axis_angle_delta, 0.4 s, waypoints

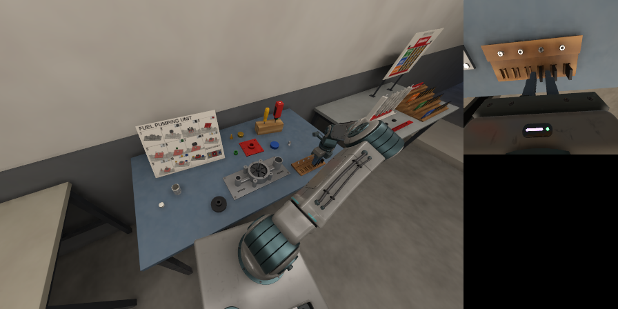R 399 -513 46, 0 1 -100, 16 -99 -1, 18. Base. Camera -2 127 758, 63 -19 -75, -29 -96 0

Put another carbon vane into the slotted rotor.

position: 0.0 0.0 1.5; rotation: -0.85 -0.39 -0.35 0.1; gripper: 0.0
base: 0.0 0.0 0.0
